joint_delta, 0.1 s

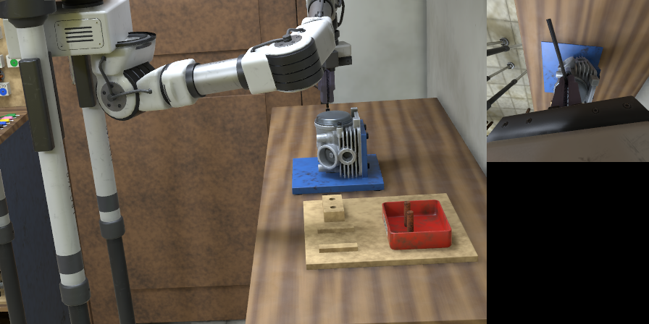R joints 24 98 -78 108 101 -99 -22, 637 241 179, 0 0 -100, 95 32 0, 4. Torso joints 652. Base. Camera 628 -1573 657, -10 94 -32, 99 8 -8

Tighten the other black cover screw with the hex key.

R499492505499495493206496 B500500500
